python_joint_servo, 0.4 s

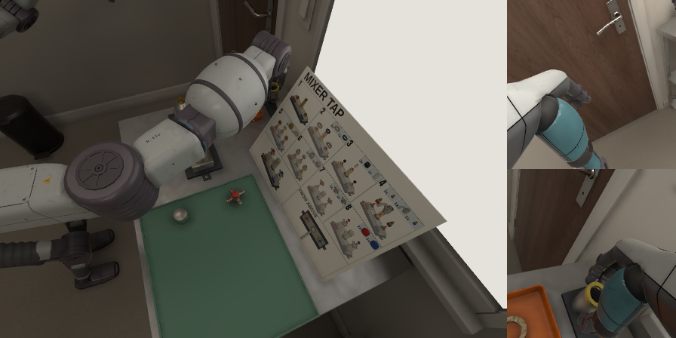R joints 127 20 -86 51 96 -54 -9, 1037 -38 56, 2 6 -100, 78 63 5, 50, tips 21 23 153, 34 93 154, 9 93 155. L joints 90 67 -19 108 69 -96 24, 706 475 204, 0 0 -100, -100 0 0, 119, tips 22 14 152, 30 -130 154, 6 -130 154. Torso joints 280. Base. Camera 691 -611 618, 23 47 -85, 91 -41 2
right.servo_j([2.214, 0.342, -1.505, 0.891, 1.670, -0.949, -0.160])
right.gripper.move(0.050)
right.move_thumb(0.021, 0.023, 0.153)
right.move_index(0.034, 0.093, 0.154)
right.move_middle(0.009, 0.093, 0.155)
left.servo_j([1.574, 1.168, -0.332, 1.889, 1.202, -1.679, 0.425])
left.gripper.move(0.119)
left.move_thumb(0.022, 0.014, 0.152)
left.move_index(0.030, -0.130, 0.154)
left.move_middle(0.006, -0.130, 0.154)
torso.move(0.280)
base.move(0.000, 0.000, 0.000)

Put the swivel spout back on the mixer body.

right.servo_j([2.213, 0.341, -1.504, 0.888, 1.671, -0.949, -0.163])
right.gripper.move(0.045)
right.move_thumb(0.021, 0.026, 0.154)
right.move_index(0.034, 0.090, 0.154)
right.move_middle(0.009, 0.089, 0.155)
